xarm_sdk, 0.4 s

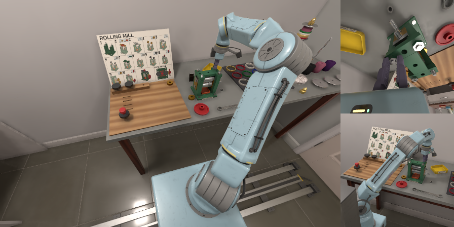R 585 -239 161, 1 0 -100, -91 41 0, 16. Base. Camera 13 166 557, 61 -16 -78, -25 -97 0
arm.set_servo_cartesian([584.7, -239.2, 161.3, -179.8, 0.3, -114.3])
arm.set_gripper_position(188)
base.move(0.0, 0.0, 0.0)

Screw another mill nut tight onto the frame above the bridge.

arm.set_servo_cartesian([590.8, -234.5, 161.2, -179.8, 0.3, -162.5])
arm.set_gripper_position(2)
